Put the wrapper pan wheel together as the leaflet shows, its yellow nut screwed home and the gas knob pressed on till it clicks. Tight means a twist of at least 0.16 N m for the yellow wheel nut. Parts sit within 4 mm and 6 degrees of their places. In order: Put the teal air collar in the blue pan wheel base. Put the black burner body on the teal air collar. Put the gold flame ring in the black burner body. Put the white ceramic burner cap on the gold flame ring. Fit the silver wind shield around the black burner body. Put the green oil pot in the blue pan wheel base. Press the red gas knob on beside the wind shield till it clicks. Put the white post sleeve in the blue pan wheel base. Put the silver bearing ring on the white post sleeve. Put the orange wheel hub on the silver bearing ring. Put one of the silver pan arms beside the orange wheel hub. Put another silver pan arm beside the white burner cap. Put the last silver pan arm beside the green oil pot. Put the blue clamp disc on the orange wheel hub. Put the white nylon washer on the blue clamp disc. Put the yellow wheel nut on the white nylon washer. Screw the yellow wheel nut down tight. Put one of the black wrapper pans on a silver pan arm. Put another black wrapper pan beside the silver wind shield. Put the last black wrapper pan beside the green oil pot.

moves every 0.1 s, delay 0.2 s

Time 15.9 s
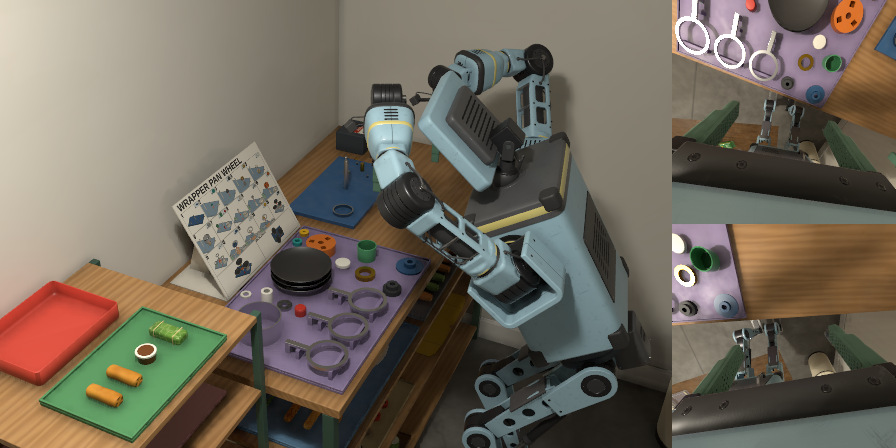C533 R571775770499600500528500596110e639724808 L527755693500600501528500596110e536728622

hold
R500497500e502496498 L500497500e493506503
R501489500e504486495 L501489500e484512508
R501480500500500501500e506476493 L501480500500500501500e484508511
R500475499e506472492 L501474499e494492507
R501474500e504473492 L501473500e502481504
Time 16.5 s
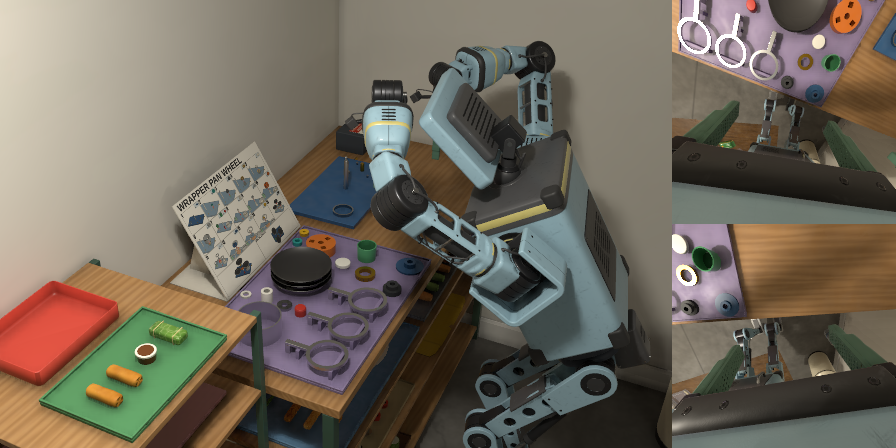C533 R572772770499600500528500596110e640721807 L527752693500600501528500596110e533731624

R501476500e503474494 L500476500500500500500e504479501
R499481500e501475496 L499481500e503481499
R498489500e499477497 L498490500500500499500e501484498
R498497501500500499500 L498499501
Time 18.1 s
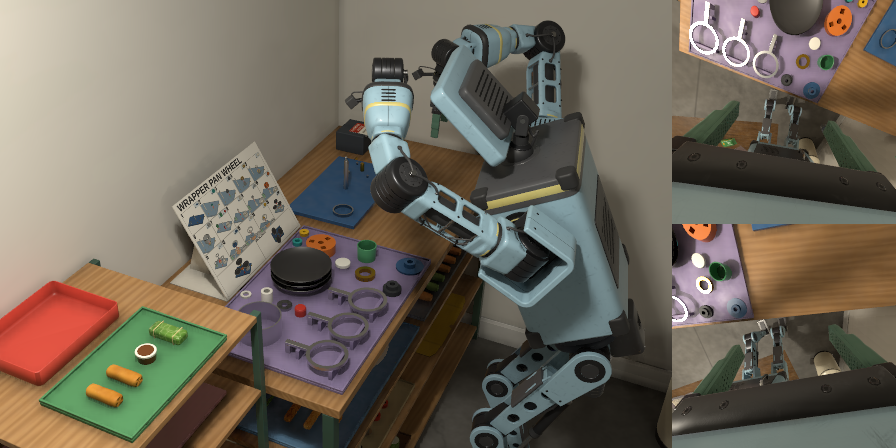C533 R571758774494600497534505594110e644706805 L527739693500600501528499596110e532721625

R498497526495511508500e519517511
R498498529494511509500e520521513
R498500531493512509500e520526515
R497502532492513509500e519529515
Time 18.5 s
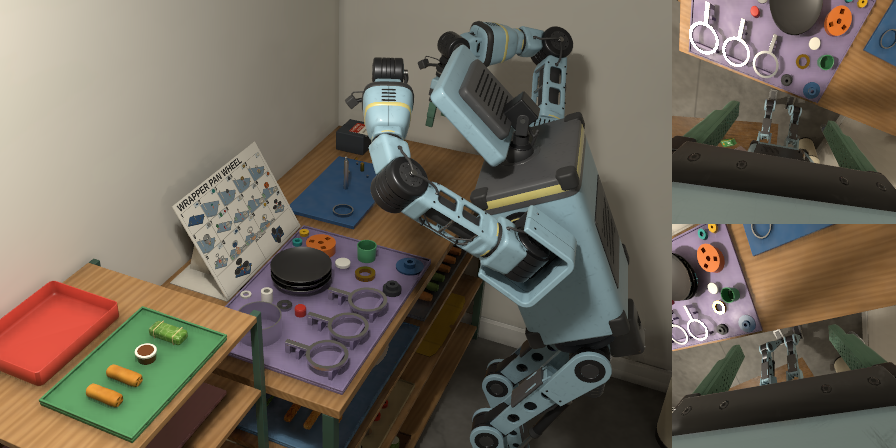C533 R570757784483598491547516587110e652712809 L527739693500600501528499596110e532721625

R497505533490513509500e517533516
R495508533489513509500e515536516
R493513531489513509500e512539516
R491517528489512508500
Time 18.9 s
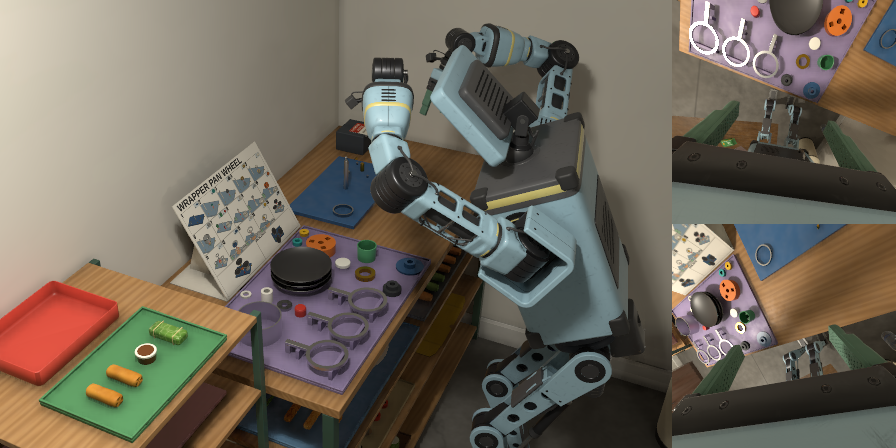C533 R568758799467593482559535573110e660725816 L527739693500600501528499596110e532721625

R487520525488511508500
R483525520487510507500e495546514
R479527514488507505500e489547513
R474530508489505504500e481546513
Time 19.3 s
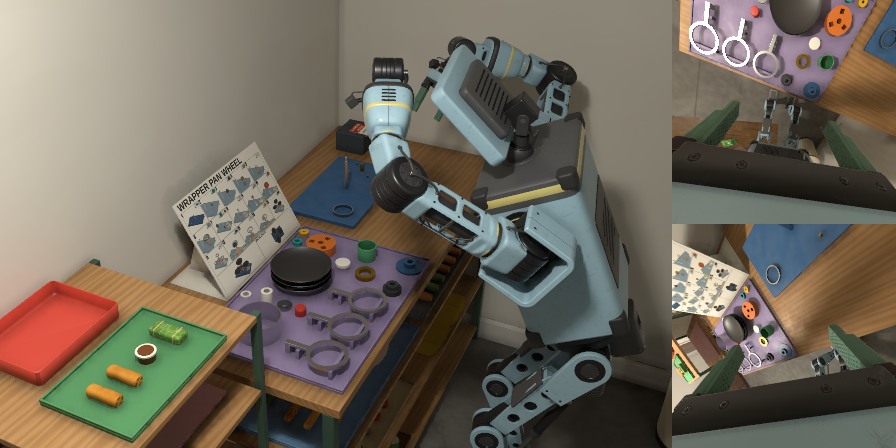C533 R563767810452583473565555553110e663743823 L527739693500600501528499596110e532721625

R469532500489503503500e475544510
R466532492491501501500e470540507
R464533485493499499500e463533505
R463531478496496498500e460528502
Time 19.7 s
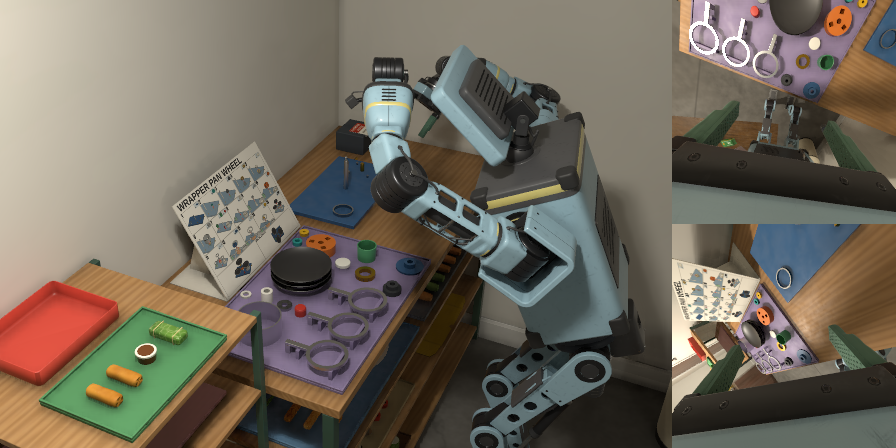C533 R551780812446575462565566538110e655763828 L527739693500600501528499596110e532721625

R463530472499494497500e456523500
R464528468502493496500e455517497
R465526465504492496500e452513494
R467522463506490496500e453505492
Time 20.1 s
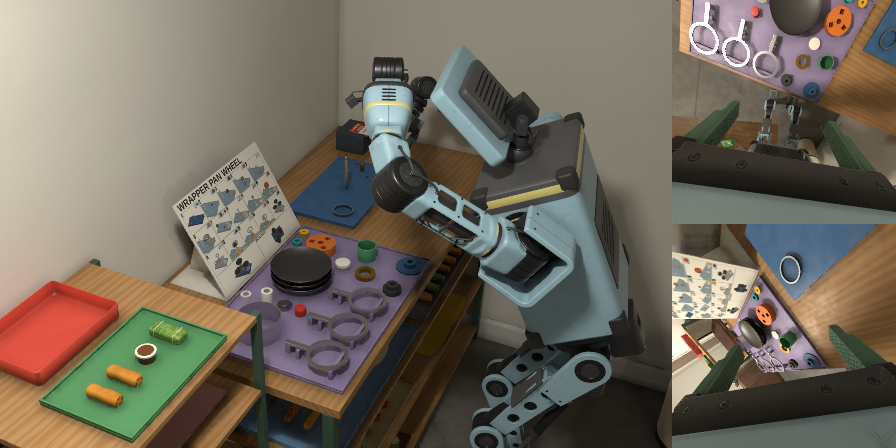C533 R535794802452575455565565540110e637776829 L527739693500600501528500596110e532721626

R469520462509490496500e453500490
R472516462511490497500e454495488
R474513464512490497500e456491486
R476511467514491498500e459487485
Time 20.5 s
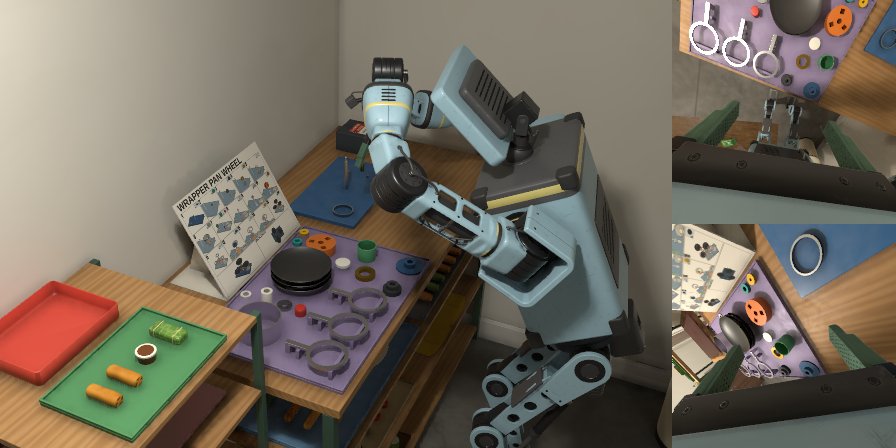C533 R521803785464583457561556556110e616779826 L527739693500600501528500596110e532721625

R479508470515491498500e462484484
R481505473515492499500e465481483
R482503478515493500500e469481482
R484502482516493500500e471481481
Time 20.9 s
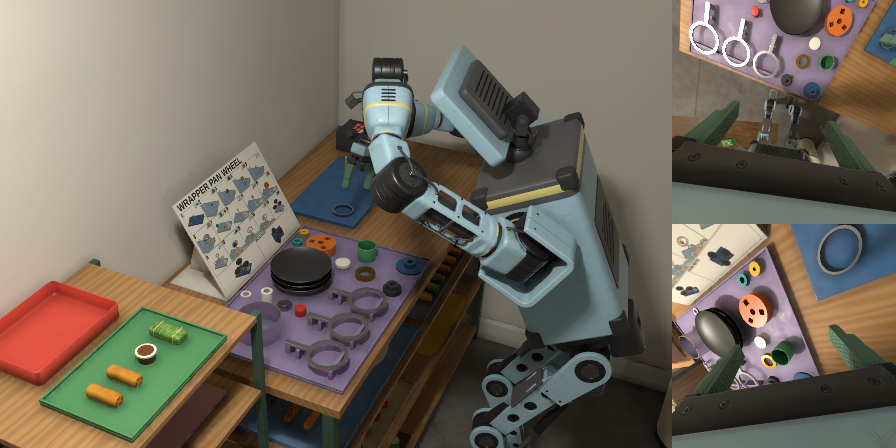C533 R512807772471591469555542572110e598774819 L527739693500600501528500596110e532721626

R486500485516494501500e475481482
R487498488515495501500e479481483
R488496491513496502500e481481483
R490496493512496502500e485484485
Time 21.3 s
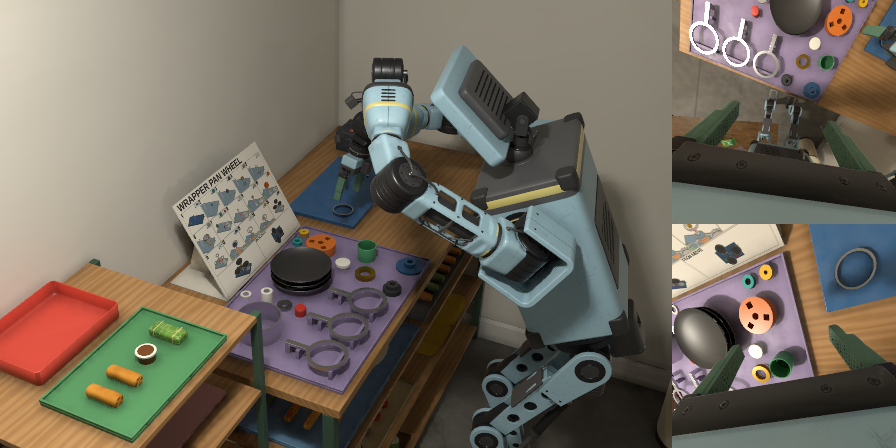C533 R505808763473596491545521587110e585766811 L527739693500600501528500596110e532721626

R492496495511497502500e488485487
R493497497510498501500e491488489
R494496498508498501500e492490490
R495496499506498501500e495491493
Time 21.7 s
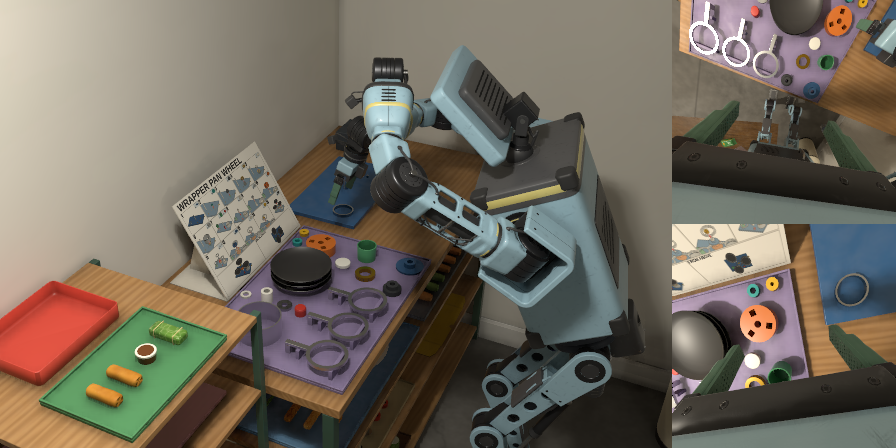C533 R501807760471596505541508591110e579758804 L527739693500600501528500596110e532721626

R497498499e497495496
R499499500501500501500e498498498
Re500499500
R500500500500500500500
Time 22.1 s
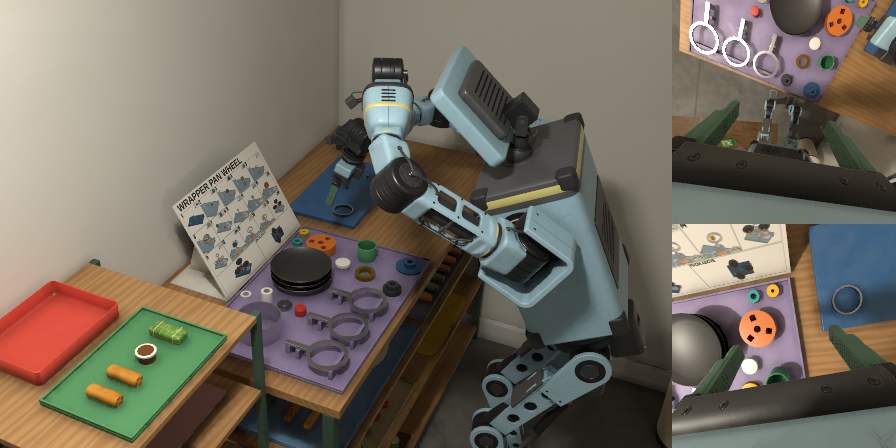C533 R498805759469594513539500592110e576755801 L527739693500600501528500596110e532721626

hold
hold
R493506499501500501490
R484514498501501502465
R473523496501501503500
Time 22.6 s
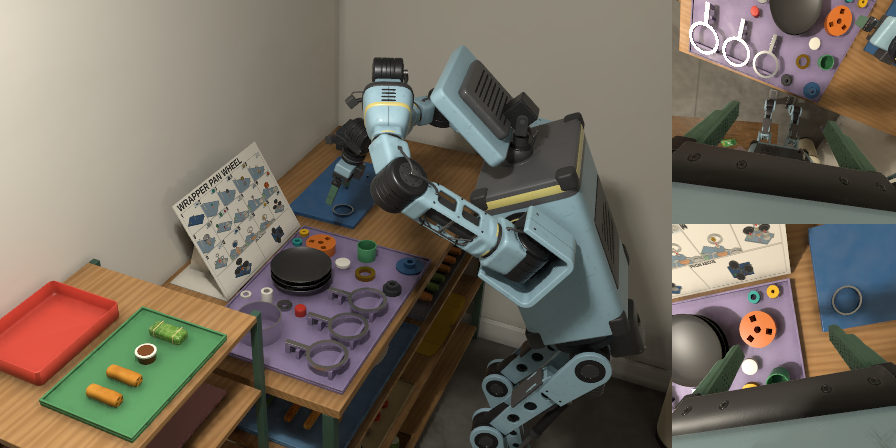C533 R498805759469594513539499592110e576755801 L527739693500600501528500596110e532721626

R464529495502501504460
R460533495502502505461
R460534495502502506472e479518469
R461534495503502506500
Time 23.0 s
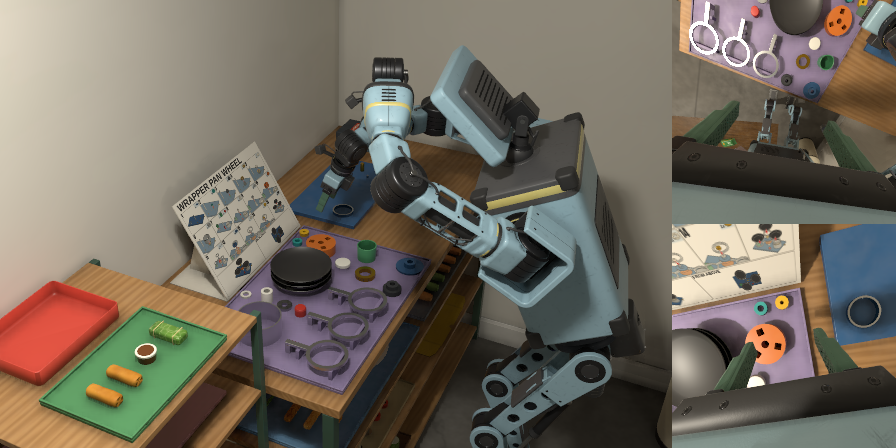C533 R488814758466593516540499592067e570760794 L527739693500600501528500596110e532721626

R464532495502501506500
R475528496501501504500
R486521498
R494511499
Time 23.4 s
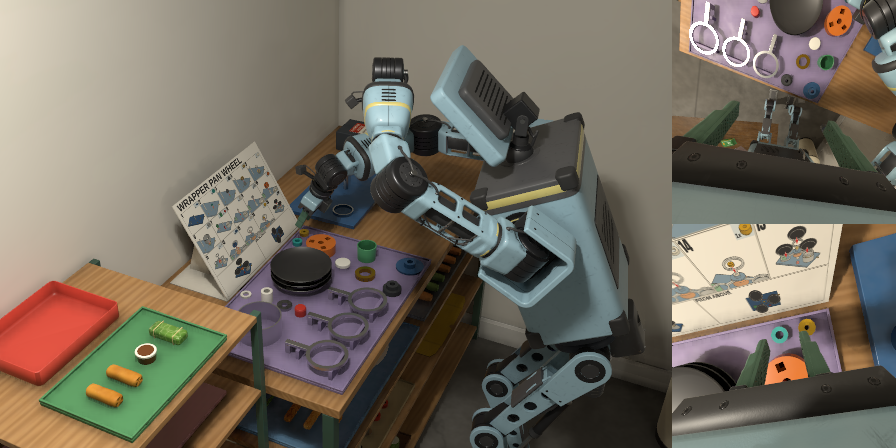C533 R471829755460589519542500591039e562769779 L527739693500600501528500596110e532721626

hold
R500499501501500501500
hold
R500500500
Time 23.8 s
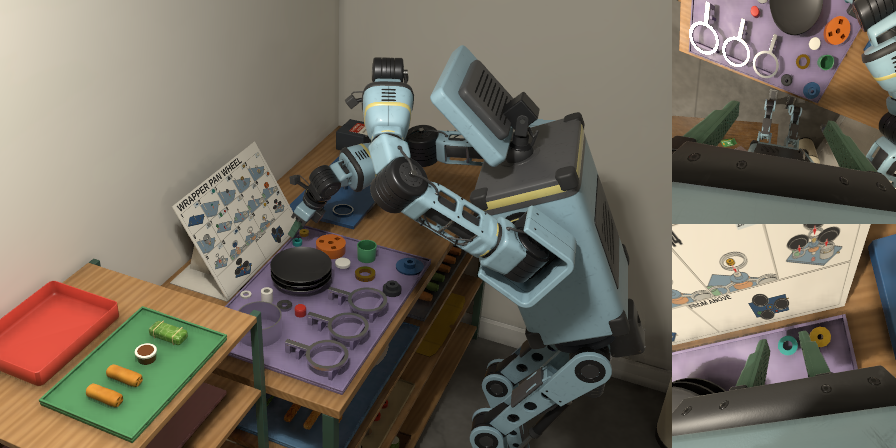C533 R468835755458589520543500590039e560773774 L527739693500600501528500596110e532721626

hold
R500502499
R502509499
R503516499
